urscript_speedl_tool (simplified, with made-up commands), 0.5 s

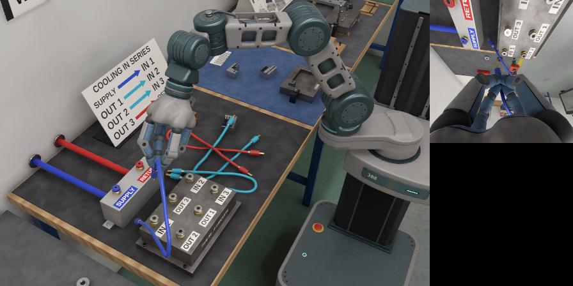R -126 738 723, -27 86 -43, 41 -30 -86, 4, tips 0 -10 160, 7 0 160, 0 13 157, -13 0 157. Base. Camera 1833, 0 69 73, 100 0 0

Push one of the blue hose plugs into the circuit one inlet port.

speedl(in_tool([0.020, 0.013, 0.137, -0.28, 0.12, -0.22]), a=5)
rq_move(255)
set_thumb([0.000, 0.006, -0.006])
set_index([-0.010, 0.000, -0.010])
set_middle([0.000, -0.010, -0.010])
set_ring([0.010, 0.000, -0.010])
set_base([0.000, 0.000, 0.000])
